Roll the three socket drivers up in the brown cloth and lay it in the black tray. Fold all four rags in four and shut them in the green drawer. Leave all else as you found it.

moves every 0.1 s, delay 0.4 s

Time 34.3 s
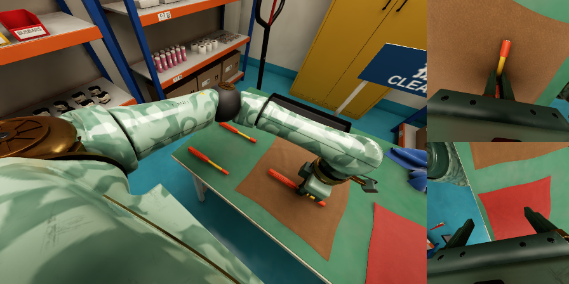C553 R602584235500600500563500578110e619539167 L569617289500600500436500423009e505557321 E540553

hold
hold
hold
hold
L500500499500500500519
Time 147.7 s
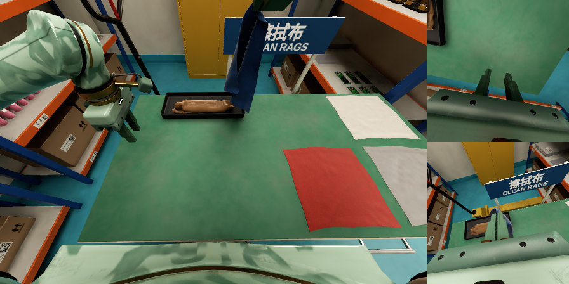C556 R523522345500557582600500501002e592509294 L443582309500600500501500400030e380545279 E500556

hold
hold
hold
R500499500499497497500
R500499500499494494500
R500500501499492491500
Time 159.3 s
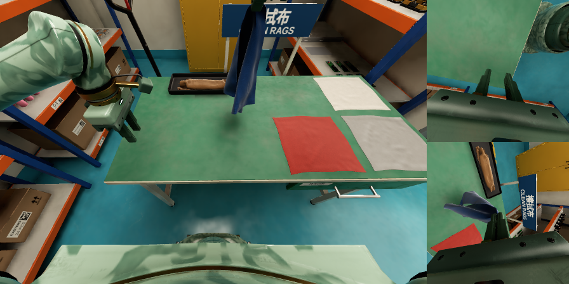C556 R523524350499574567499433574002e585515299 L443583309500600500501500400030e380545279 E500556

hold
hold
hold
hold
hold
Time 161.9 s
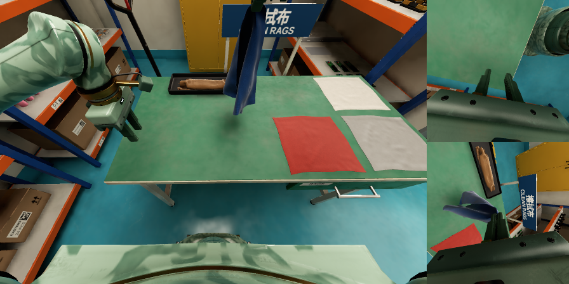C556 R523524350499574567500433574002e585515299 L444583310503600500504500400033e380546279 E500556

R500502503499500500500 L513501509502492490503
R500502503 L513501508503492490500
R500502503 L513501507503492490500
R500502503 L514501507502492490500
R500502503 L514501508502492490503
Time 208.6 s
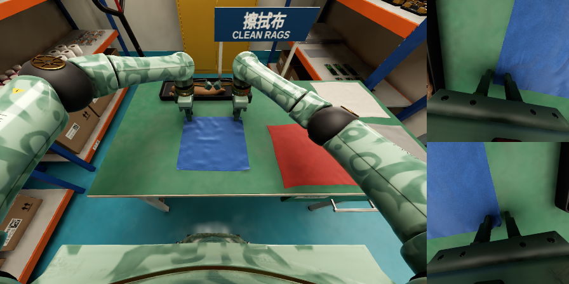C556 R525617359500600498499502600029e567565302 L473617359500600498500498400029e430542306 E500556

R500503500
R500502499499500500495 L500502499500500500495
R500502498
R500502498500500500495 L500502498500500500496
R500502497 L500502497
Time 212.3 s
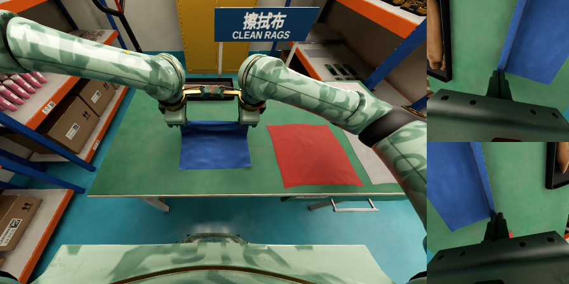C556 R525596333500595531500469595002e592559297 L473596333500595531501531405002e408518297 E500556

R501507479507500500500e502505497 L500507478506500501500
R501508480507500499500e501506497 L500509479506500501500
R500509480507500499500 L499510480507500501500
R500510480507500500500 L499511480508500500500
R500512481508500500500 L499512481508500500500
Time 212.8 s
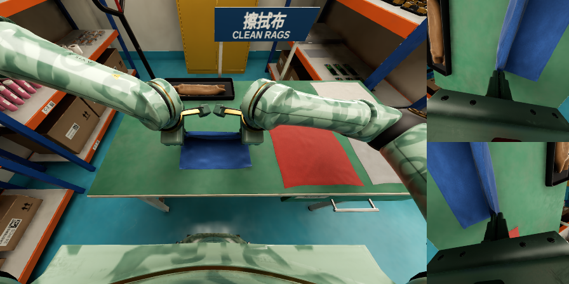C556 R525597321500591542500458591002e595560295 L473596321500590543501543410002e408515296 E500556

R501514483508500500500 L500513482507499500500
R501515484507500500500 L500515484507499501500
R500516486507500500500 L500517487507500501500
R500518489506500500500 L499519489505500500500
R500520491504500500500 L499520490504500500500
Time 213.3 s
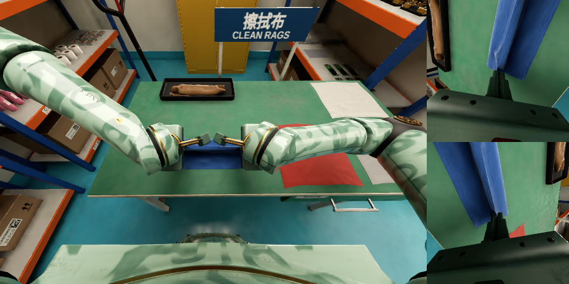C556 R525602311500584555500445584002e594565294 L473602310500584555500555416002e415518300 E500556

R500517495 L499516494
R500512498 L499511497e500517502
R500506499 L499506499
hold
R501500500
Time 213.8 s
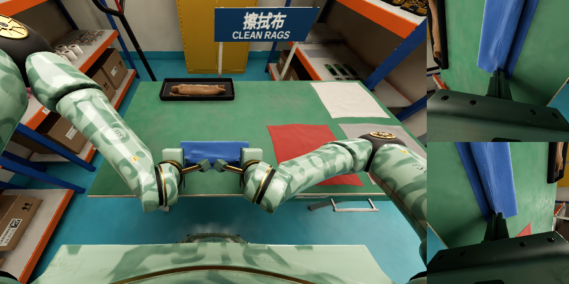C556 R525612304500577564500436577002e593574290 L473612303500577564500564423002e427528305 E500556

hold
hold
R501499500500500499510 L500500500500500500510
hold
hold
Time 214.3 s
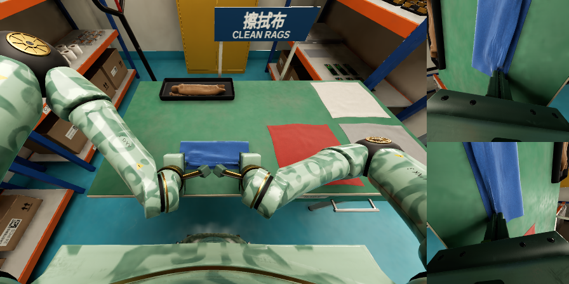C556 R525615303500577564500436577002e593576289 L473614302499577564500564423002e427533305 E500556

hold
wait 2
R500500498497500501500 L499500498497500500500
R500499496493500501500 L499500495493500500500
R500498491489500500500 L500499491489499500500
R500497487487500500500 L501497487487500500500
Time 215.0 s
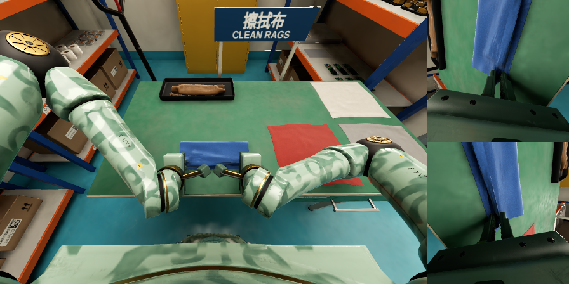C556 R525615303500577564499436577012e593576289 L473614303499577564500564423012e427532305 E500556

R500496486486500500500 L500496486486500500500
R500495486486500500503 L500496487485500500503
R500492491486500500500 L500492491486500500500
R500488495486500500505 L500487495486500500500
R500485498487500499500 L500484498487500500500
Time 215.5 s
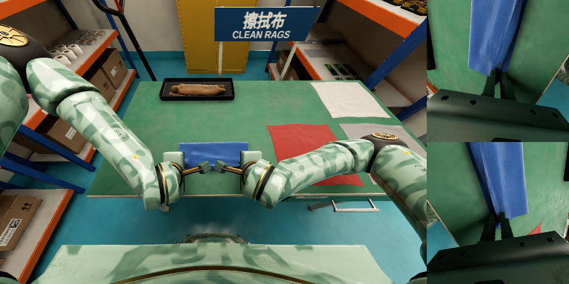C556 R525614300500585552500448585012e594573290 L473614299499585552501552415012e423529304 E500556

R500483499488500499507 L500482500489500499504
R500481500490500500500 L500482501490500500500
R501481501492500500500 L500482501491500500500
R501486501494500500500 L501485501494500500500
R500491501495500500500 L500490501496500500500
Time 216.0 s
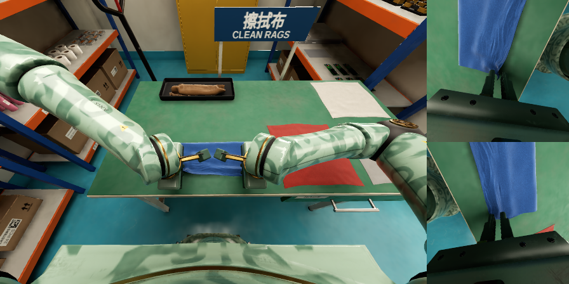C556 R525609296500596528500472596012e595565294 L473609295499596528501528404015e414522300 E500556

R500495500 L501495501
hold
hold
R500500500
hold
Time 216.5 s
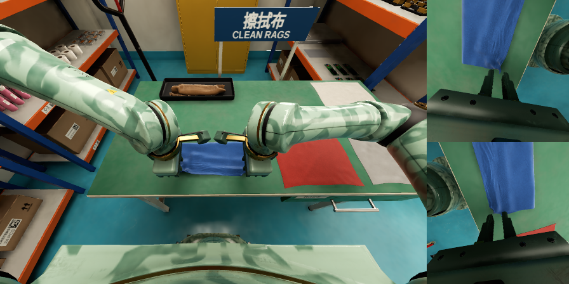C556 R525601296500599514500486599019e596557296 L473600295500599514501514401019e409516297 E500556

hold
R500500500
hold
R500500500
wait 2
R496500501500504500500 L493499501500500500503
R491500502499509501503 L485498503499500500500
R485499503498513501500 L478496504
R482500503497515501500e481497509 L475495505498500500500
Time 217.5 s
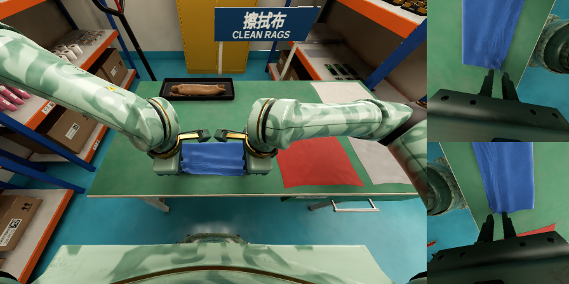C556 R525601296500599514500486599019e596556296 L473600295500599514501514401019e409515297 E500556

R481500503497517501500e480498508 L474495507
R481500504498517501500 L474496508498499500500
R481500504498517501500 L475496507498500500503
R480501504497517501504 L475496508499500501504
R480501504497517502500 L476496508499500501500
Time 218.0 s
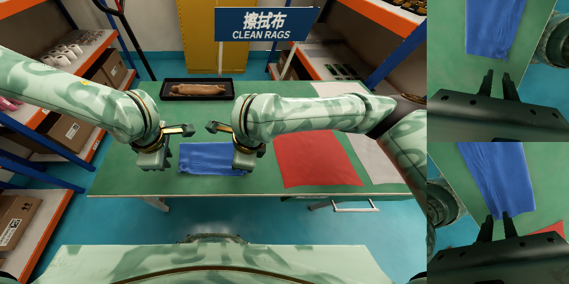C556 R518601298501599510521490597022e589555300 L464599298500599511501511401022e399516291 E500556

R480501504498517502500 L477496508498500500500
R480501504498517501500 L478496508
R479501504498516501500e481500504 L478496508499500500500
R479501504498516502500e482502503 L478497509498500501503
R479501504498517502503e482501502 L479497509
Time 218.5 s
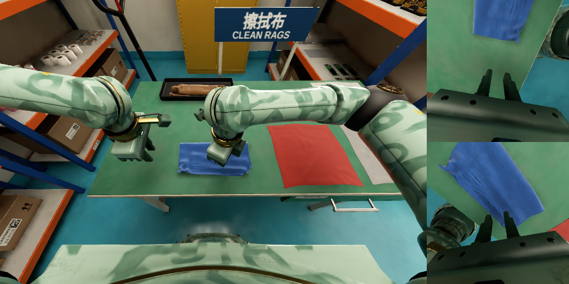C556 R507602301501600505551495586026e579552303 L450597302500600508501508400026e385518281 E500556

R479502504499517501500 L481496509499499500500
R479503504500517500500 L481497509499499500500
R478503504501517499500 L481497510
R479504505501517499500 L482497511499500501500
R478506505501517500500 L483497511
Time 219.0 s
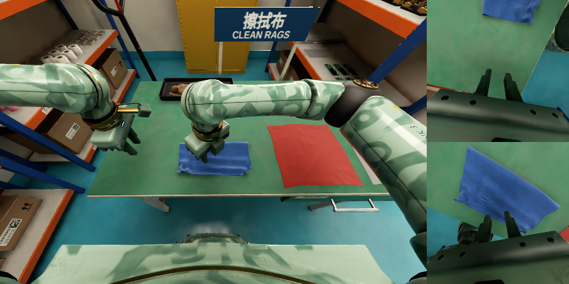C556 R496603303500600500576500565029e568551305 L438595307500600505501505400029e377521272 E500556

R478507505501517500500 L484498512499500500500
R478507505501517499500 L484498513499500500500
R478508505500517499500 L485498513499500500500
R477509505500517500500e476505495 L485497513499500500500
R478508504501517500500e477506495 L487498513
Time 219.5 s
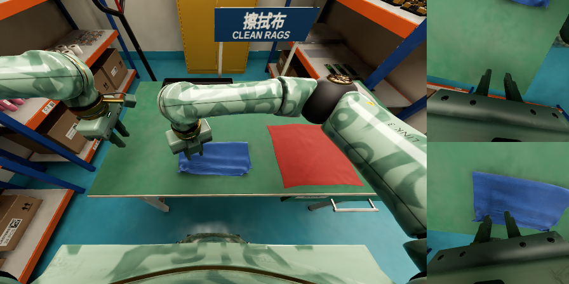C556 R484606306502600501593498538029e555549306 L428594312500600503501503400029e374523268 E500556

R483506503501513500500 L490498511499500501500
R488504502501509500500 L493499507
R494502501 L497499503
L499499500
hold
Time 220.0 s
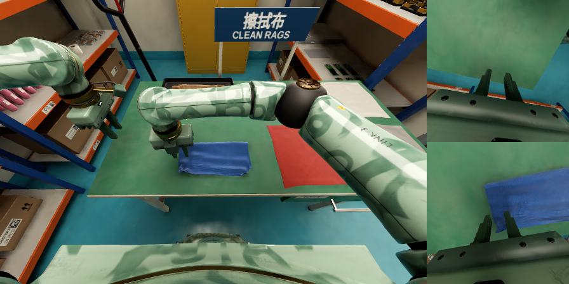C556 R472610309504600500600496506029e542550304 L420593319501600500501500400029e373524267 E500556

hold
R501502500
R501506500
R502509500500501500500
R503511500
R503509501
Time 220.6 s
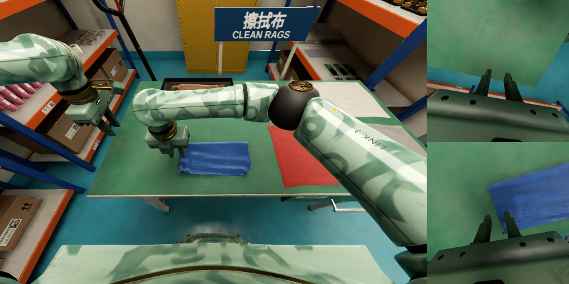C556 R470611309504600500600496501029e538550303 L419593321500600500501500400029e373524267 E500556

R502506501
hold
hold
hold
hold
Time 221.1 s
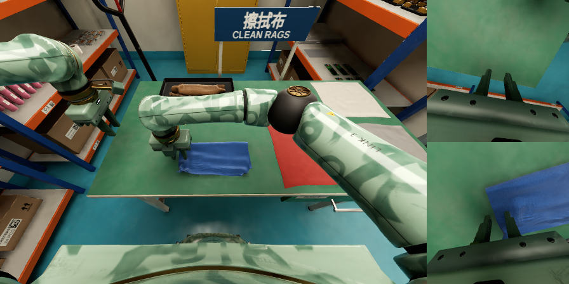C556 R471616310504600500600496500029e539553302 L419593321500600500501500400029e373524267 E500556

hold
R500499499
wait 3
R500500499
R500501499
R501502499
R501502500
R500502500
R500502500
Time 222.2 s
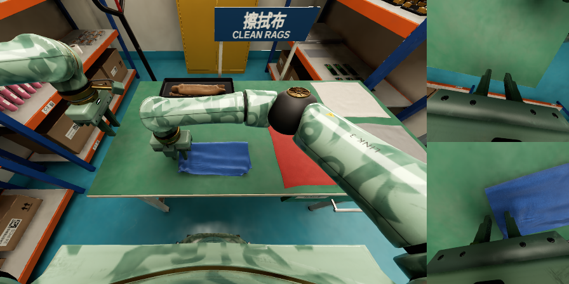C556 R471617310504600500600496500029e539554302 L419593321500600500501500400029e373524267 E500556

hold
R501502500500500500495
hold
R502502499500500500496
R503502499
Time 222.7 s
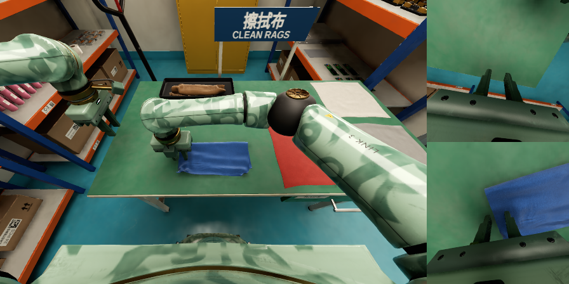C556 R471618310504600500600496500029e539554302 L419593321500600500501500400029e373524267 E500556

R503502500500500500496
R503501500
R503502500500500500494
R503502500
R504502500500500500494
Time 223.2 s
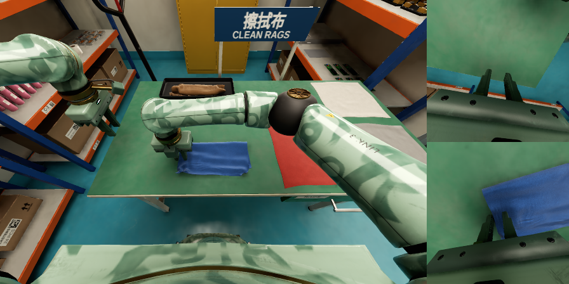C556 R472618310504600500600496500017e540554303 L419593321500600500501500400029e373524267 E500556

R505502500500500500494
R506502500
R504501500500500500495
hold
hold
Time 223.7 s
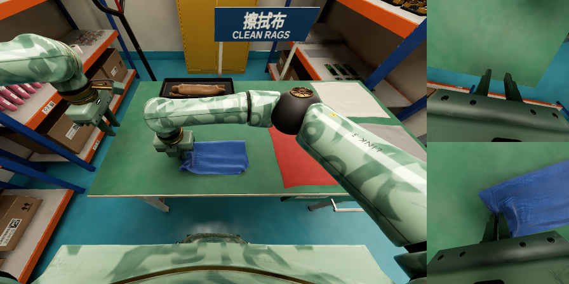C556 R473617310504600500600496500004e541554303 L419593321500600500501500400029e373524268 E500556

R502498500500500501500
R503494500500500503500
R503490499500500504500
R502487499500500505500
R502488499500500505500
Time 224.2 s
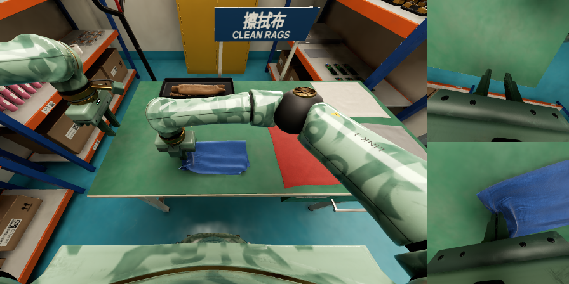C556 R474617310504600500600496500002e543554303 L419593321500600500501500400029e373524267 E500556

R502491500500500503500
hold
hold
hold
hold
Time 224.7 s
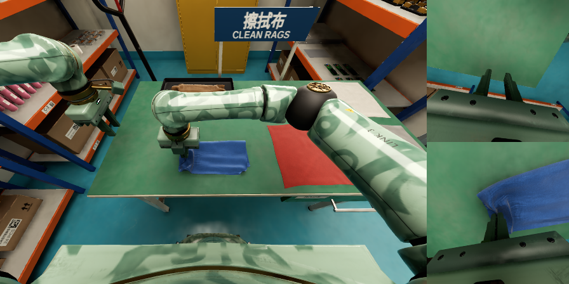C556 R475612310496600500600504500002e548553305 L419593321500600500501500400029e373524267 E500556

R498501500500500498500
R495504500500500496500
R492506499500500493500
R491506499500500492500
R492505499500500493500
R495504499501500495500
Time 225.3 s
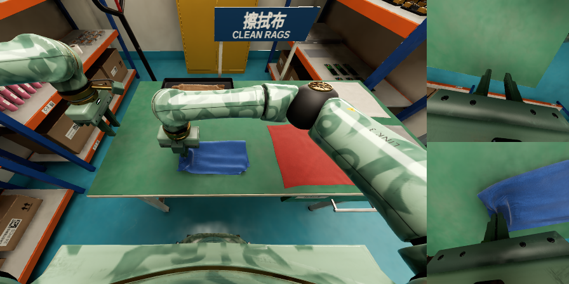C556 R475612310497600500600503500002e548552305 L419593321500600500501500400029e373524267 E500556

R498502500501499497500
hold
hold
R500499499500500500510
hold
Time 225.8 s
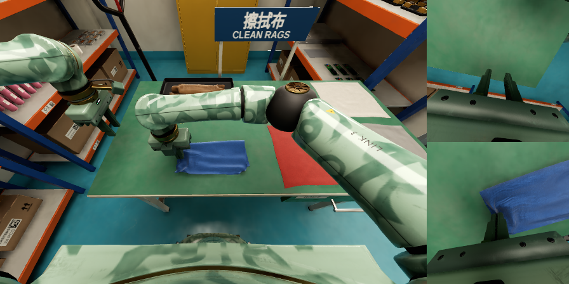C556 R471615310509600500600491500002e537551302 L419593321500600500501500400029e373524267 E500556

hold
hold
hold
hold
R497500500
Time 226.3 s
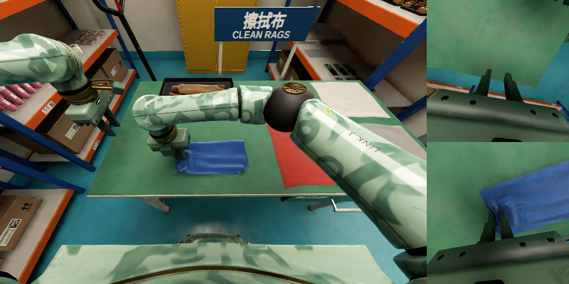C556 R471615310510599500599490501012e536551302 L419593321500600500501500400029e373524267 E500556

R494500500500501500503
R492499499
R492498499500501501507
R495495500500500504500
R499492500500500505500
R502492500500500504500
R503494500500500503500
hold
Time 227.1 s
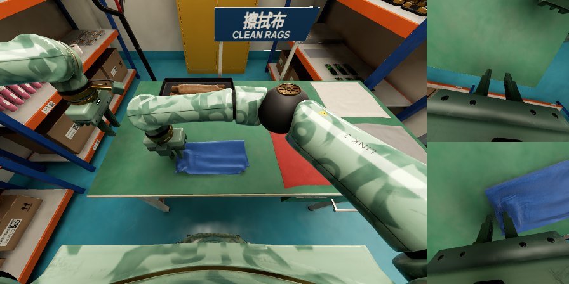C556 R468615310510600500600490500022e533551301 L419593321500600500501500400029e373524267 E500556

R501498499500500500503
hold
hold
R500500500
hold
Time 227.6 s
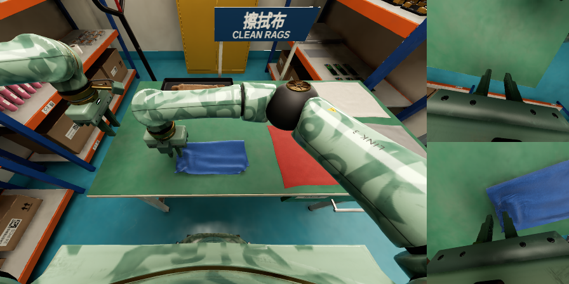C556 R468612310503600500600497500022e537550303 L419593321500600500501500400029e373524267 E500556

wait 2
R503500499500500501500
R507500500
R510501500500500502500
R511503500500500503500
R510507500
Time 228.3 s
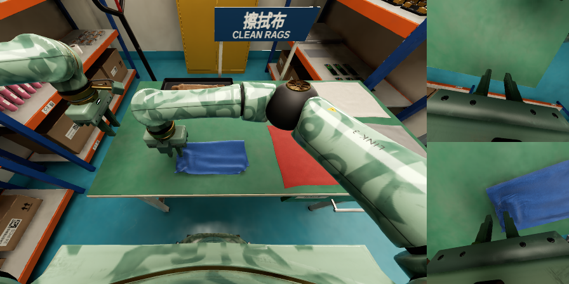C556 R468612310504600500600496500025e537550302 L419593321500600500501500400029e373524267 E500556

R508510499
R504509499
R502506500
R501503500500499500497
R500501499
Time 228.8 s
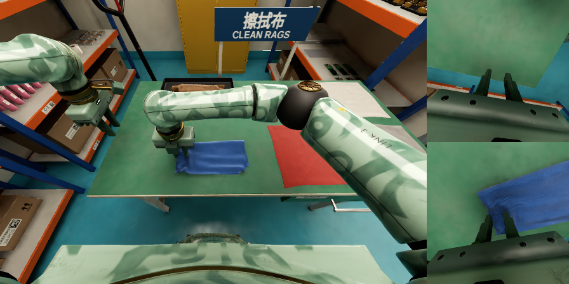C556 R473613310500600500600500500025e544552304 L419593321500600500501500400029e373524267 E500556

hold
hold
hold
hold
R500500500500501500503
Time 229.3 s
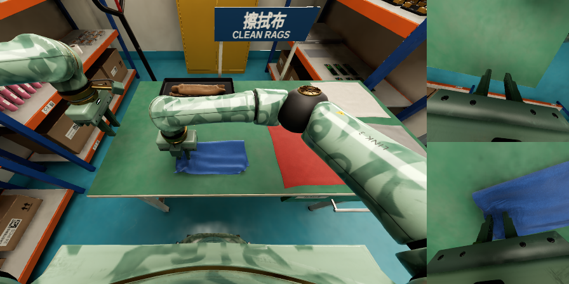C556 R474617310500600500600500501022e545554304 L419593321500600500501500400029e373524267 E500556

R500501500
R500502500500500500497
R501502499
R501502499
R500502500
R500502500
hold
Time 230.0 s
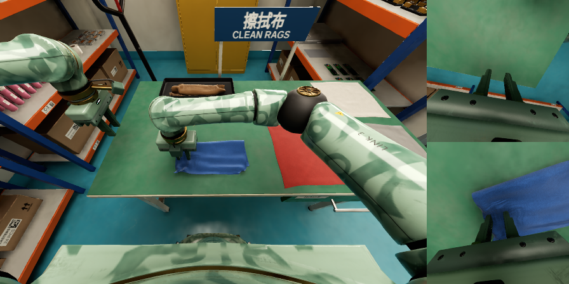C556 R474617310500600500600500500023e545554304 L419593321500600500501500400029e373524267 E500556

R501502500500500500497
hold
hold
hold
R500502499500500500497
hold
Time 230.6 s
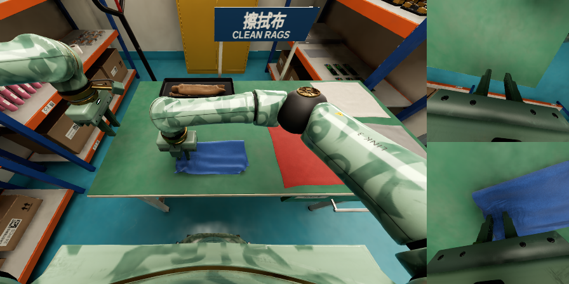C556 R474617310500600500600500500019e545554304 L419593321500600500501500400029e373524267 E500556

hold
hold
R501502500500500499496
hold
hold
hold
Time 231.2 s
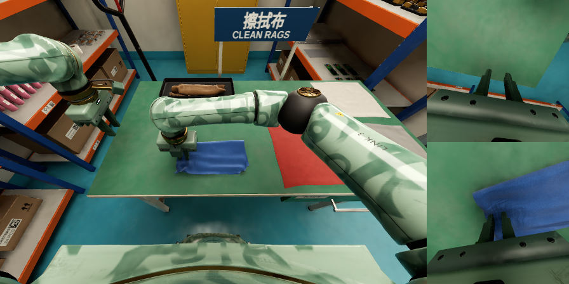C556 R474617310499600500600501500016e545555304 L419593321500600500501500400029e373524267 E500556

R501503500500500500494
R501502499500500500494
R501502499500500499495
hold
hold
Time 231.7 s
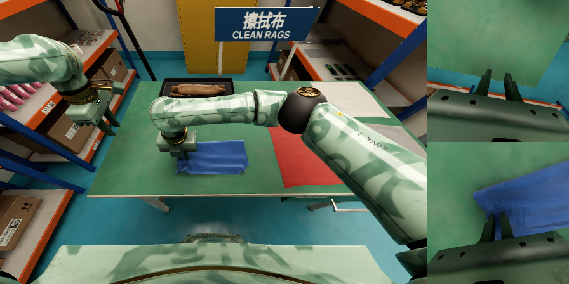C556 R474617310500600500600500500003e545554304 L419593321500600500501500400029e373524267 E500556

hold
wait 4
R501493500 L501500501
R501483500500499500510 L502500504
R502477500500494500506 L505499507500501500500
R503477501500489500500 L508499508
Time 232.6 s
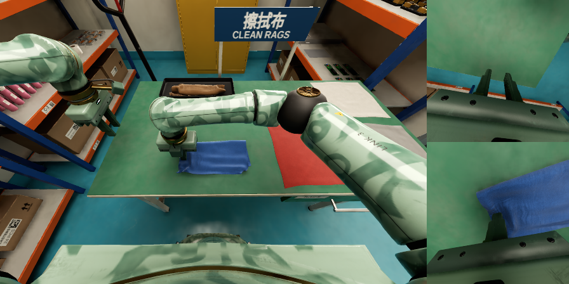C556 R474617310500600500600500500000e545554304 L419593321500600500501500400029e373524267 E500556

R507481504500486500506 L509500510
R511485507500484500507 L510501511
R516488511500484500500 L512501511
R519490514500483500504 L515501511
R522491516500483500500 L516501512
